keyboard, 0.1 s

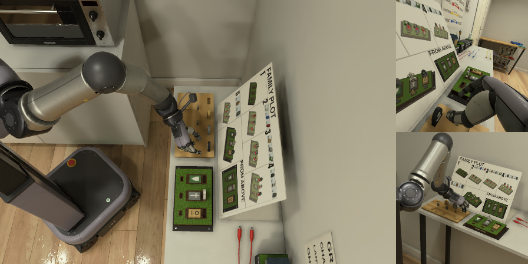R 3 989 437, 61 79 -1, -2 0 -100, 21, tips 13 16 104, 13 63 106, 5 36 62, -8 34 55. Base. Camera 1065, 0 90 44, 100 0 0

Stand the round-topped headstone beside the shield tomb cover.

> d3 f4 w16 l1 x1
